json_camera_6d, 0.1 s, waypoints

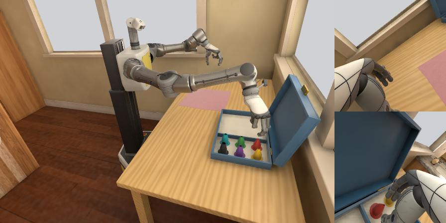R 387 75 791, 10 86 50, 13 48 -87, 36, tips 14 24 134, 25 75 135, 7 78 135, -11 45 65. L 348 -361 1397, 9 86 51, -95 -8 31, 64, tips 12 -11 134, 26 -92 135, 6 -90 135, -11 -44 71. Base. Camera 601, -9 -86 -51
{"right": {"position": [0.387, 0.075, 0.791], "rotation": [0.986, -0.155, 0.066, 0.133, 0.481, -0.866], "gripper": 0.036, "thumb": [0.014, 0.024, 0.134], "index": [0.025, 0.075, 0.135], "middle": [0.007, 0.078, 0.135], "ring": [-0.011, 0.045, 0.065]}, "left": {"position": [0.348, -0.361, 1.397], "rotation": [-0.302, 0.511, -0.805, -0.949, -0.078, 0.306], "gripper": 0.064, "thumb": [0.012, -0.011, 0.134], "index": [0.026, -0.092, 0.135], "middle": [0.006, -0.090, 0.135], "ring": [-0.011, -0.044, 0.071]}, "base": [0.000, 0.000, 0.000]}

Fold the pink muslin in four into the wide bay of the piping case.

{"right": {"position": [0.375, 0.058, 0.812], "rotation": [0.975, -0.183, 0.130, 0.203, 0.476, -0.856], "gripper": 0.037, "thumb": [0.014, 0.023, 0.133], "index": [0.025, 0.076, 0.135], "middle": [0.007, 0.078, 0.135], "ring": [-0.011, 0.044, 0.069]}, "left": {"position": [0.341, -0.336, 1.382], "rotation": [-0.289, 0.507, -0.812, -0.953, -0.069, 0.296], "gripper": 0.060, "thumb": [0.013, -0.013, 0.134], "index": [0.026, -0.090, 0.135], "middle": [0.006, -0.088, 0.135], "ring": [-0.011, -0.044, 0.071]}, "base": [0.001, 0.000, 0.000]}
